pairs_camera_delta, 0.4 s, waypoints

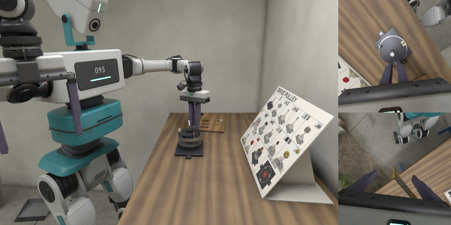R -267 52 455, 5 95 30, 82 -21 53, 128. L 118 61 980, 5 96 29, -77 -15 62, 15. Camera 1273, -5 -95 -30

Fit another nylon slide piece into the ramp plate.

R: position x=+0 y=+0 z=+0 | L: position x=+0 y=+1 z=+0 grip=+15
